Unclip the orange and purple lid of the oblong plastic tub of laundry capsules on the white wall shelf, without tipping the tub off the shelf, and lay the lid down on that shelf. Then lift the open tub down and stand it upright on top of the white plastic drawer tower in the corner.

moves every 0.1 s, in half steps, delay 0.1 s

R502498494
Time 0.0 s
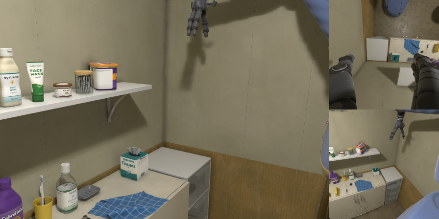C512 R543485636500600500449500414152t500408677i515590678m485590678e651410604

hold
R501498496e496500513
R501498496e499492523
Re501486528
Re501484530
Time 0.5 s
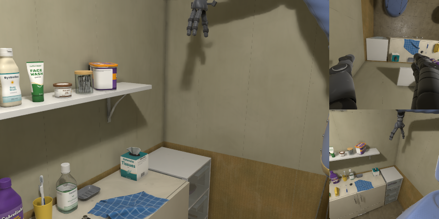C512 R543484636500600500448500414152t500408677i515590678m485590678e651408606

Re502482532
Re502482532
Re499486529
R501496496e498488525
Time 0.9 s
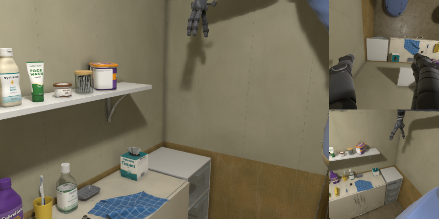C512 R543485636501600500448500414152t500408677i515590678m485590678e653403611

Re498492518
hold
hold
hold
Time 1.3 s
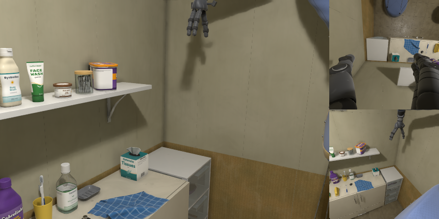C512 R543485637500600500448500414152t500408677i515590678m485590678e654401615

hold
hold
R477498486503492505500t500504500i500496500m500496500
R455500477505484510500t500512500i500488500m500488500
R439502469508478515500
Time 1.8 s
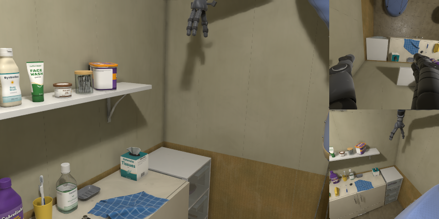C512 R541485636499600500450500413152t500409677i515589678m485589678e654401615

R431504466510474520500t500510499i500491499m500491499
R431502466509472522500t500504502i500497501m500497501
R433502467509470524500t500497500i500498500m500498500e496524537
R431502466511470525500t500499500e493534546
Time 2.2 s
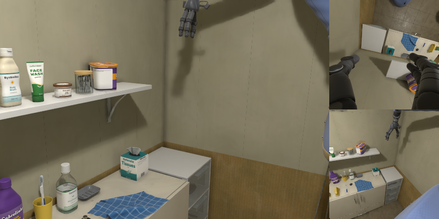C512 R527486630487599505467501406132t500422677i515576678m485576678e651403617

R427504465510472527500t500502498e490534541
R422506463509472528500t500508501i500495501m500495501e490530530
R420504461509472528500t500517503i500487502m500487502
R423504459511472529500t500503501i500498500m500498500
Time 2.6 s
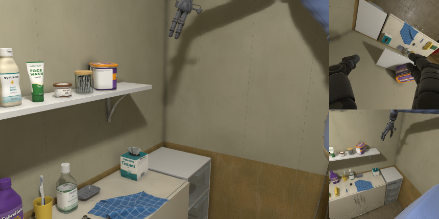C512 R510488624468595508488504401128t500423677i515575679m485575679e649408623

R423504459511474531500t500495499i500505499m500505499
R424504462511476531500t500491497
R424506462511476531500t500495498e487530527
R425504460512478534500e485530525
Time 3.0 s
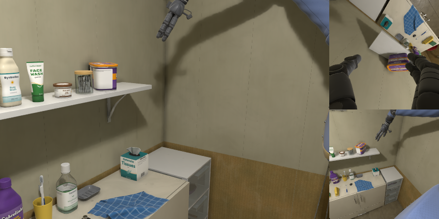C512 R495489617451587507503510401124t500426678i515573679m485573679e646413627

R427504459511480535500e484534528
R429506459511480535500e482540530
R429506459511482535500e478542528
R433508461511484537500e475546530
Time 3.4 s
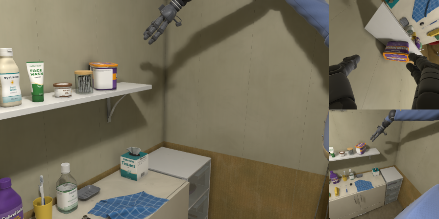C512 R476490608430571505516522404129t500423676i515575679m485575679e643419630

R435506461508486539500e475550532
R439508463508488540500e472554533
R444508464506490540500e468558532
R450508466505492542500e468562532
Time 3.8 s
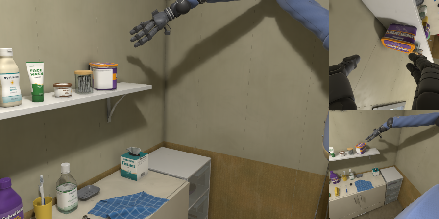C512 R461492600414551501519534408129t500423676i515575679m485575679e637427634

R456508468503494541500
R464508469499496542500
R469506473496500543500
R477508475494504542500e461574523
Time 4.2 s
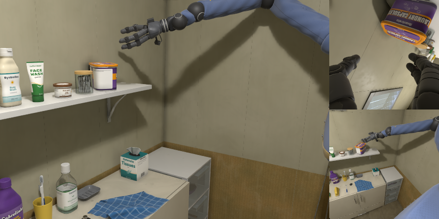C512 R451493594403525498512540409129t500423676i515575679m485575679e630438639

R483508475491506539500e456570513
R489506477490510537500e452570505
R492506480488514536500e445566494
R494506479485520533500
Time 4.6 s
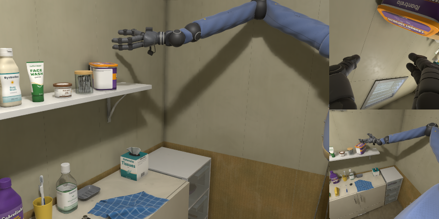C512 R446494590400501501499537407129t500423676i515575679m485575679e622451641

R496508480483524530500
R499508483483526526500
R501508484482528521500
R504506482483530520500
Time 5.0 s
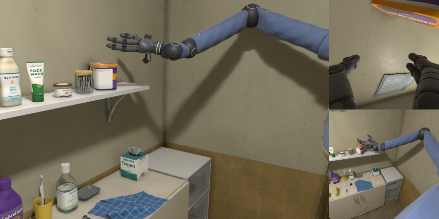C512 R445496587404479520476522406129t500423676i515575679m485575679e610462637

R505510485482532517500
R505510485483534513500
R504510487482536509500
R506510487482536504500
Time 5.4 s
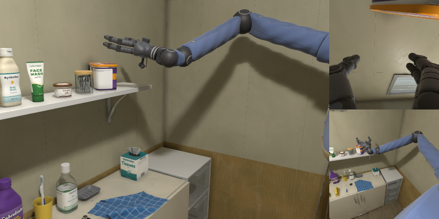C512 R446498585413473540456508410129t500423676i515575679m485575679e598470629

R507510492480536502500
R509510492480532497500
R509508492477530492500
R506508494475528487500
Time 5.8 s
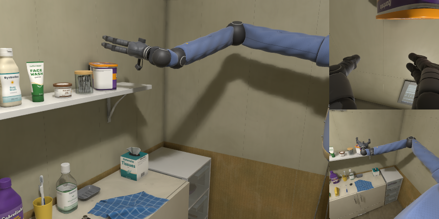C512 R447501584428480567433494426129t500423676i515575679m485575679e589486624

R504508495473524485500
R499506497472518482500
R496504494473514480500
R494502494473512480500
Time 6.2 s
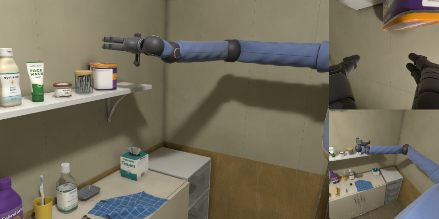C512 R448503584440503580420489440129t500423676i515575679m485575679e583508618

R489500490473510480500
R485500489471508480500
R482500485471506480500
R482500484472504478500
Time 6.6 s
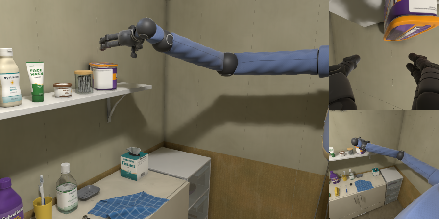C512 R446504583449530580415490449129t500423676i515575679m485575679e576523607

R481498481472504478500
R480496478469504479500
R480496477469504479500
R481496475471502480500
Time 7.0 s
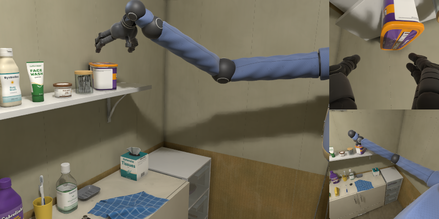C512 R442505581457553573412493453129t500423676i515575679m485575679e569528589

R480496472475502481500
R482498473479502482500
R485498476482502485500
R489496482484502490500
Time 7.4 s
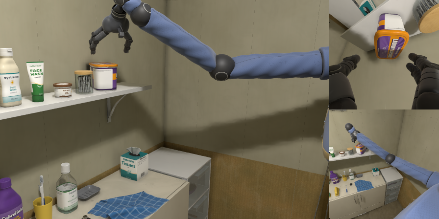C512 R437506575470575559410498456129t500423676i515575679m485575679e563522571

R492498485490502492500
R499498491495500496500
hold
R504496499
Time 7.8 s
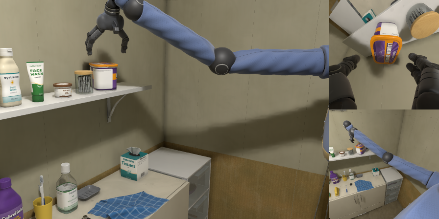C512 R435506572476582552410501457129t500423676i515575679m485575679e561516563

hold
R503496499
hold
R498508506
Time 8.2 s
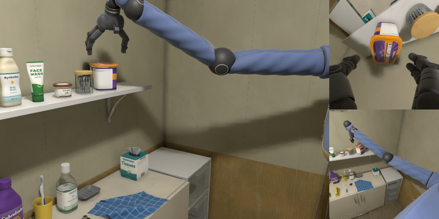C512 R435506572475582552410500457129t500423676i515575679m485575679e561516563

R492528518
R485550533
R480562542
R479564544
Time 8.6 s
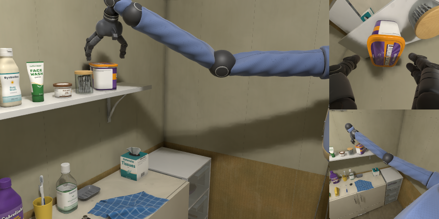C512 R432512576476582552410500457129t500423676i515575679m485575679e562519564

R483556539500502500500
R489542528
R492526516
R497516509
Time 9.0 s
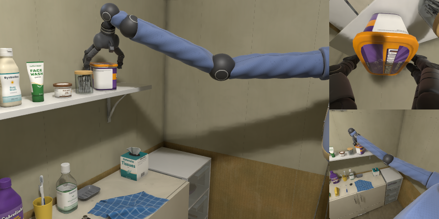C512 R428526585477582552409501458129t500423676i515575679m485575679e562523565

hold
hold
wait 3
R505494497
R508494496
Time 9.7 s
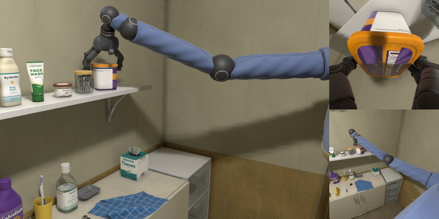C512 R427527586476582552409500458129t500423676i515575679m485575679e562524566

hold
hold
hold
R503496499499500502500t500510500i500495499m500495499
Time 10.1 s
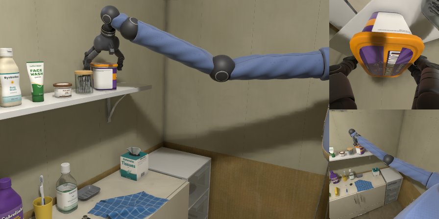C512 R427527586476582552409501458129t500423676i515575679m485575679e562524566

Rt500516500i500489499m500489499
R503498499t500513500i500489500m500489500
R503498497t500506500i500488500m500488500
R503498497502500501500i500487500m500487500
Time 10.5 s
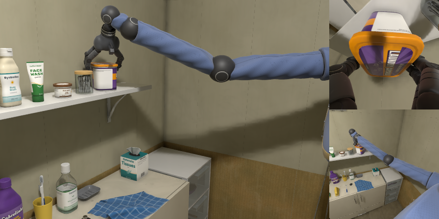C512 R427527586476582552409500458107t500437676i515566678m485566678e563524566

R503496497506500502500t500502500i500488500m500499500
R505496497509500505500t500497500i500499500m500498500
R505496497511500506500t500507501i500495500m500493500
R505494497513500506500t500516501i500489500m500486500
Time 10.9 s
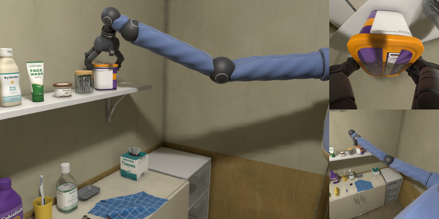C512 R427527585474579556409500458104t500434676i515559678m485562678e563526568

R505494497515500507500t500520500i500486500m500484500
R506494496515500507500t500520500i500481500m500480500
R504496495513500506500t500519499i500480499
Rm500482499
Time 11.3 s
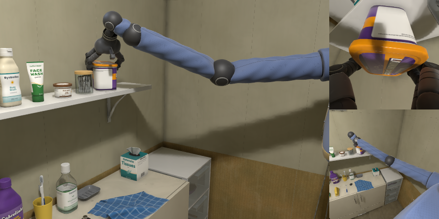C512 R428527585471572562409500458098t500439677i515559678m485559678e564529572

hold
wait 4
R504494495
hold
hold
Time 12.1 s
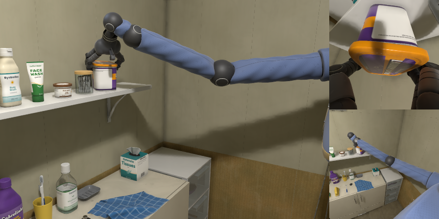C512 R427527585470571564409500458097t500439676i515559678m485559678e564530572

hold
Rt500509500i500490500m500491500
Rt500499500i500500501m500500501
Rt500499500i500502500m500502500
Rt500498500i500503500m500503500
Rt500497500i500503499m500503499
R503498499t500493501i500508500m500507500
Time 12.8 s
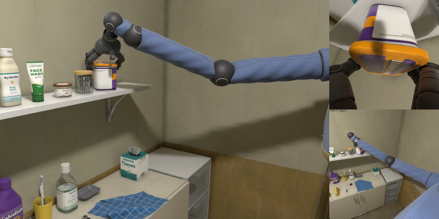C512 R428527585470570564409500458102t500436676i515561678m485561679e564530573

Rt500490500i500510500m500509500
Rt500493500
Rt500497500
Ri500501500
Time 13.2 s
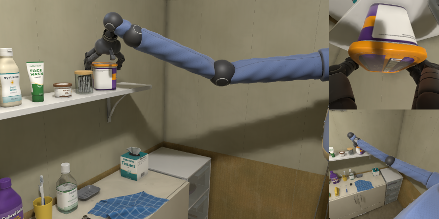C512 R427527585470570564409500458120t500427676i515570678m485570678e564530573

hold
hold
R503490499494500498500
R502480501484500492500
R502474501478500490500
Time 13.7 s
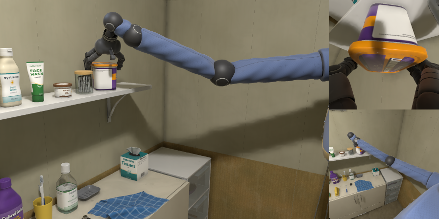C512 R428526585470571563409500458122t500427676i515571678m485571678e564529572

R503476497480500491500
R503482497485500493500
hold
hold
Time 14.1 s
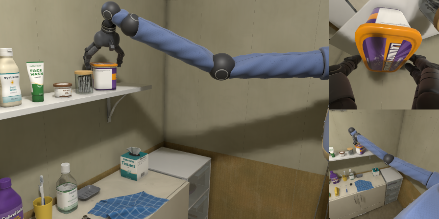C512 R428522585475582552409500458122t500427676i515571678m485571678e562521566

hold
hold
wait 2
R504498499
hold
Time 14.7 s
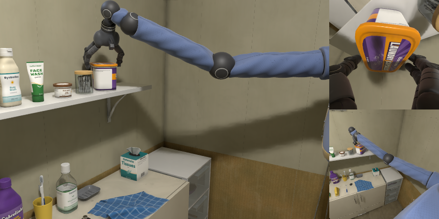C512 R427522585476582552409500458122t500427676i515571678m485571678e562521566

hold
R503496499
hold
Rt500505500i500496500m500497500
Rt500513500i500488500m500489500
Ri500488500m500489500
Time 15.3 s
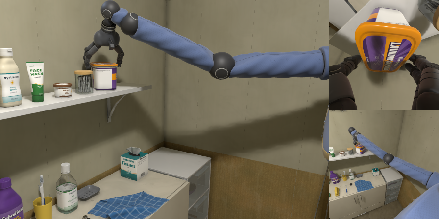C512 R427522586476582552409500458120t500427676i515571678m485571678e562521566

Rt500508500i500490500m500490500
Rt500497500i500500501m500499500
Rt500500501i500499500m500498500
Rt500505501i500496500m500496500
Rt500507501
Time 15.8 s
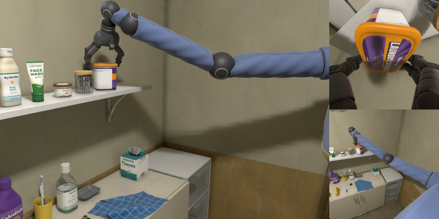C512 R427522585476582552409500458108t500432677i515563678m485564678e562521566

Rt500510500i500493500m500492500
Ri500493500
R504492499m500491500
R504472499
R506448500
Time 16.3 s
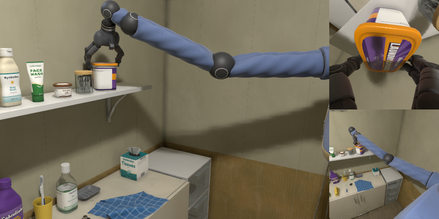C512 R427522586476582552409500458106t500434677i515561678m485563678e562521566

R511440506
R516446514500498500500
R523464525498494499500
R528480535497490497500
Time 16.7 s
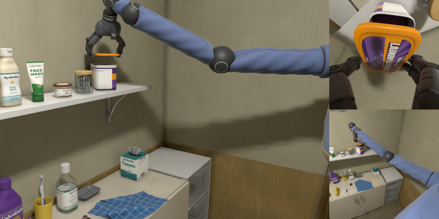C512 R429511588475582551410500457106t500434677i515561678m485563678e562515566

R539494553493482496500
R552500570492476493500
R562504586490472492500
R567504588490470492500
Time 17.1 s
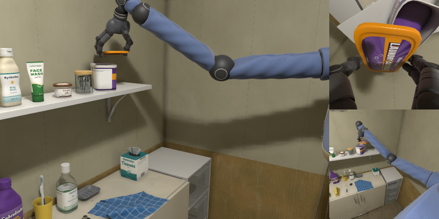C512 R438510600471585543417500444106t500434677i515561678m485563678e565524577

R566508586490472492500
R561512577492472491500
R547520562494478492500
R534532543496484494500
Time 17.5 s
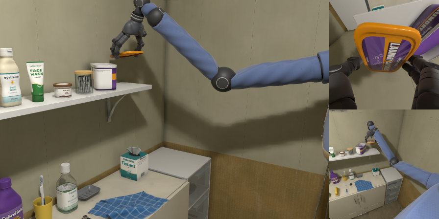C512 R451513619467590530431500427105t500434677i515561678m485563678e570538586

R523548527497492497500
R516566516
R508580507501500498500
R504588501
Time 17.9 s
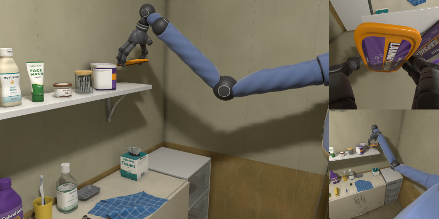C512 R456525625468591526435499424105t500434677i515561678m485563678e573549588

R501580496
R502566494
R502546494
R501530496
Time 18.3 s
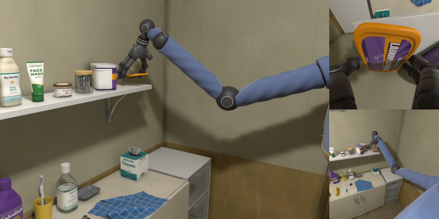C512 R456541625468591527435500424105t500434677i515561678m485563678e577561588

R501514496
hold
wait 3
R500498494
R498498493
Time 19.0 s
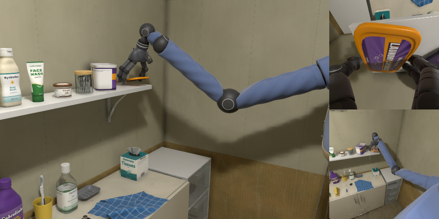C512 R456545625468591527435500424105t500434677i515561678m485563678e578564588

hold
hold
hold
R501498496
R501504496
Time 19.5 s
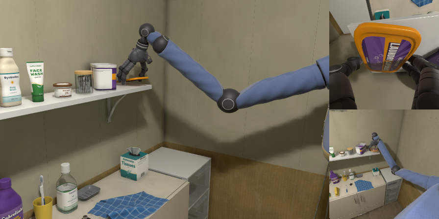C512 R455545625468591527435500424105t500434677i515561678m485563678e578564587

R501508496
R501508496
R501496496
hold
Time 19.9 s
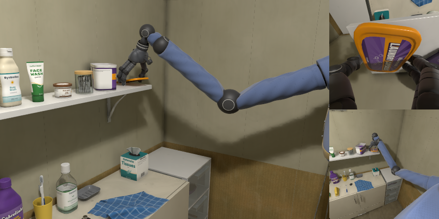C512 R455546625467591526435499424105t500434677i515561677m485563678e578565587

hold
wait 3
Rt500505501i500497501m500495501
Rt500501500i500499500m500499500
Rt500499500i500501500m500501500
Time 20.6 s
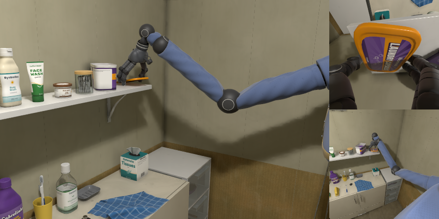C512 R455545625468591527435499424106t500433677i515561678m485563678e578564587

Rt500498500i500503500m500503500
Rt500497500i500504500m500504500
Rt500494500i500509500m500506500
Rt500494500i500512500m500507500
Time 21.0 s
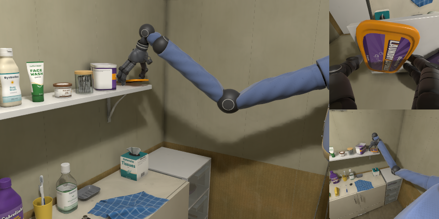C512 R455545625468591527435499424112t500430677i515564678m485566678e578564587

Rt500496500i500508500
Rt500499500i500503500
Ri500499500
hold
hold
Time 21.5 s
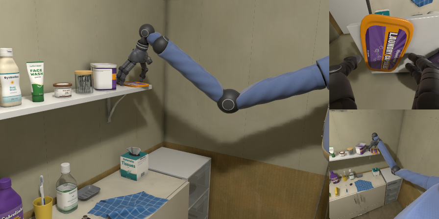C512 R455545625468591527435500424124t500426677i515573678m485572678e578564587

R500488494
R500468494
R501442496
R501416496
R503404492
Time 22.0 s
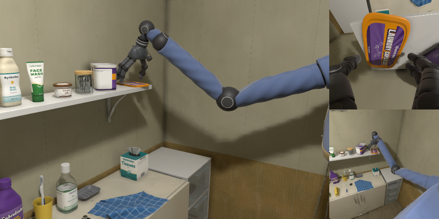C512 R455539624468591527435500424124t500426677i515573678m485572678e577560587

R498402487
R494410479
R488424466
R484442453502504501500
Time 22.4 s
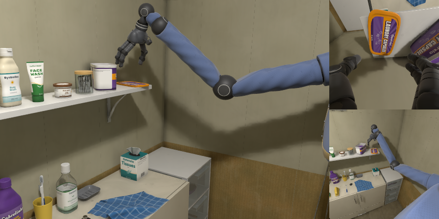C512 R455522623468591527435499424124t500426677i515573678m485572678e572546587

R479460438505516504500
R472472427509526505500
R466486413511528506500
R463492403510528508500
